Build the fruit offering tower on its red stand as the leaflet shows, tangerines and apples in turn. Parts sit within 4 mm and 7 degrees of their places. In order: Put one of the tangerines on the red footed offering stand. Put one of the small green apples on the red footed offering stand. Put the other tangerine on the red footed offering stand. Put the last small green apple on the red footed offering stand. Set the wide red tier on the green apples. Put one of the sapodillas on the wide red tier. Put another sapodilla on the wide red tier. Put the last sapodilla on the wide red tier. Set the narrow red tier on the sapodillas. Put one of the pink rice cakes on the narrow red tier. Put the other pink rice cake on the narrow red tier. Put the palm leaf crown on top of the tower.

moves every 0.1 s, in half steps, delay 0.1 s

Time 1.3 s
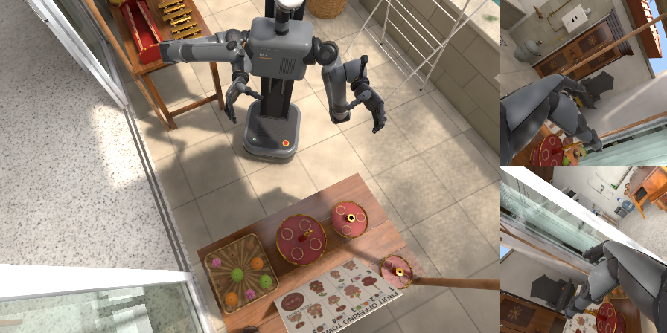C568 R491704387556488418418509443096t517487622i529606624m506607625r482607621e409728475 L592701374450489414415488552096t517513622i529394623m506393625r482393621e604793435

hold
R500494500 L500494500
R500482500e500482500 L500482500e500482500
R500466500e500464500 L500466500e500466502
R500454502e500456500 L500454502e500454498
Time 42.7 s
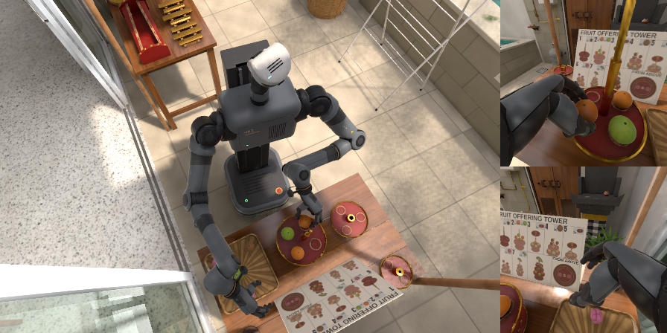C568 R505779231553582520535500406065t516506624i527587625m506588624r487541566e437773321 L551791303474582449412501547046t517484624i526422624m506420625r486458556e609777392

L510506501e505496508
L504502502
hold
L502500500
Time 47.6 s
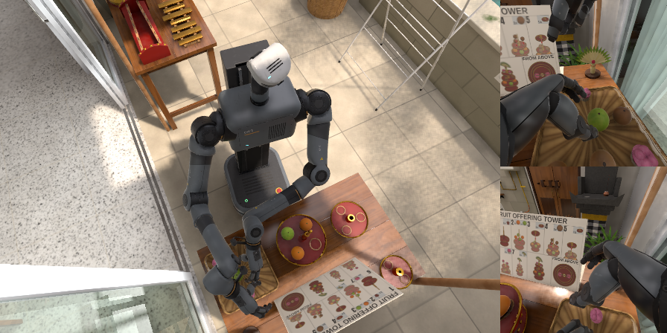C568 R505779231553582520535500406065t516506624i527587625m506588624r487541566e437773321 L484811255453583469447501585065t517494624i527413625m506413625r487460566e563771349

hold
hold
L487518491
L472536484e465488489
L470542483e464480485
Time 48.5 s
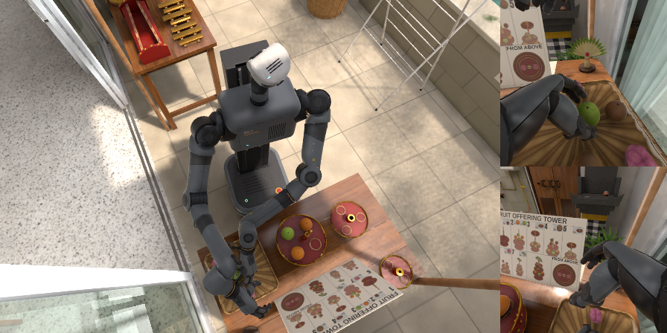C568 R505779231553582520535500406065t516506624i527587625m506588624r487541566e437773321 L477823250452582469447501585056t517490624i527418625m506418625r487460566e552766345

Lt500502500i500501500
Lt500498500i500502500m500501500
Lt500493499i500505500m500504499r500500497
Lt501488499i500506500m500505499
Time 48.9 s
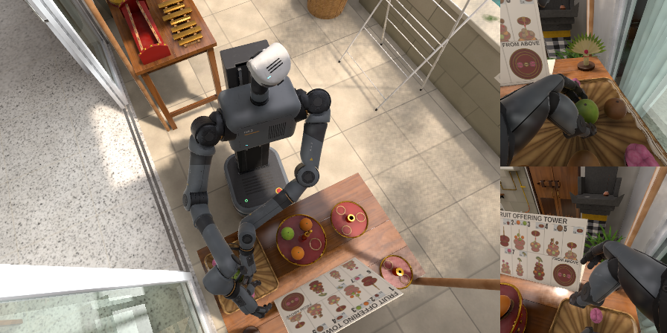C568 R505779231553582520535500406065t516506624i527587625m506588624r487541566e437773321 L476824250452582469447501585051t517489624i526421625m506421625r487460566e552765345

L500500500r500500497
L500496500t500488499i499508499m500507499r500500497
L504474500r500500497e519482486
L514452503t501488499r500500497e542470478
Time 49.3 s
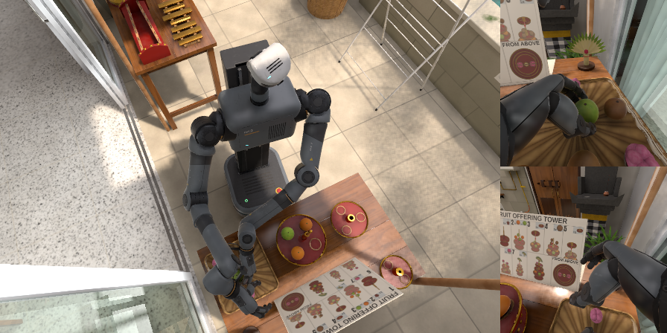C568 R505779231553582520535500406065t516506624i527587625m506588624r487541566e437773321 L476824250452582469447501585048t517487624i526422625m506422625r487460563e552765345

L543440508502498498500r500500497e569474484
L572438513504494498500e586480492
L584436512504494496500t501487498r500499498e588478498
L583434510504496496500e579484507
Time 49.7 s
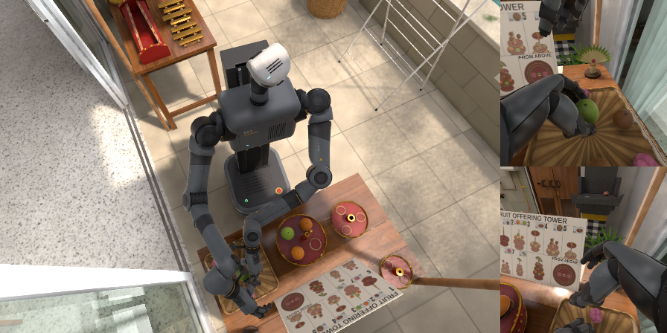C568 R505779231554582520535500406065t516506624i527587625m506588624r487541566e437773321 L485813252454583469445501583048t517487624i526423625m506423625r487460559e566760342

L579430505504496496500
L576428501503496494500r500499499
L574424497503498494500
L572422493506500495500
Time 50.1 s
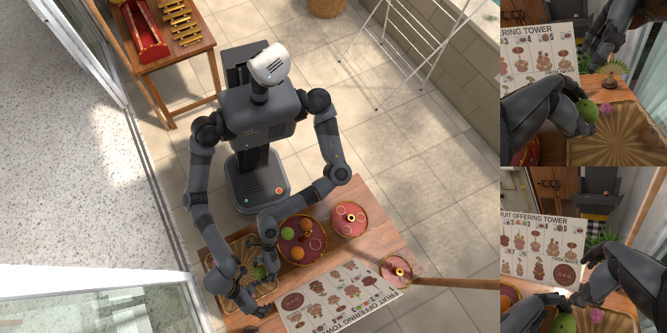C568 R505779231553582520535500406065t516506624i527587625m506588624r487541566e437773321 L504798253458585469442501581048t517487623i526423625m506423625r487458558e582755343

L572420491506500495500e548454502
L572420491503500494500e547450504
L574422493504502496500e545456510
L578428497504502496500e548462518
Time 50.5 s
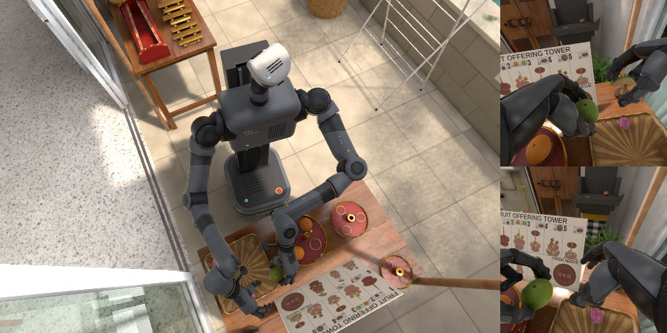C568 R505779231553582520535500406065t516506624i527587625m506588624r487541566e437773321 L520781251462588471442501581048t517487623i526423625m506423625r487458557e593746344

L585440504502504498500e555468529
L590456516500506500500e564476544
L592482534498504502500
L591506548496500504500
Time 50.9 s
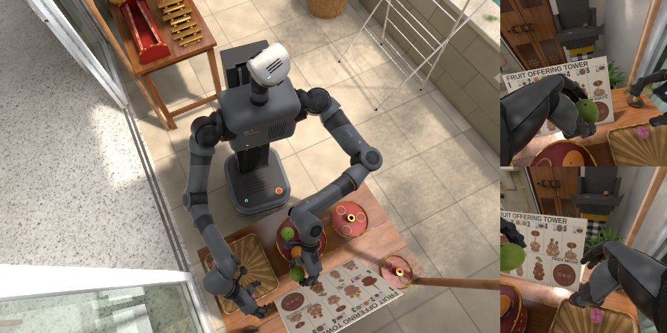C568 R505779231553582520535500406065t516506624i527587625m506588624r487541566e437773321 L538768251463589474444501583048t517487623i526423625m506423625r487458557e606739351

L578528559495496507500
L564546566495492507500
L551560570495486507500e542522582
L539566571495482507500
